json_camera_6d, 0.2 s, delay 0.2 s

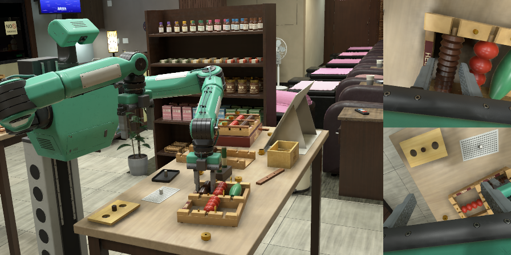R -168 9 1398, 5 97 24, 58 -22 78, 110. L 47 206 1521, 5 97 24, 96 2 -27, 42. Base. Camera 608, -5 -97 -24
{"right": {"position": [-0.168, 0.009, 1.398], "rotation": [-0.813, -0.104, 0.572, 0.580, -0.223, 0.784], "gripper": 0.110}, "left": {"position": [0.047, 0.206, 1.521], "rotation": [0.265, -0.247, 0.932, 0.963, 0.022, -0.268], "gripper": 0.042}, "base": [0.000, 0.000, 0.000]}

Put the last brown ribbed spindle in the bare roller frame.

{"right": {"position": [-0.168, 0.009, 1.398], "rotation": [-0.813, -0.103, 0.573, 0.580, -0.222, 0.784], "gripper": 0.110}, "left": {"position": [0.046, 0.195, 1.519], "rotation": [0.266, -0.247, 0.932, 0.963, 0.021, -0.269], "gripper": 0.047}, "base": [0.000, 0.000, 0.000]}
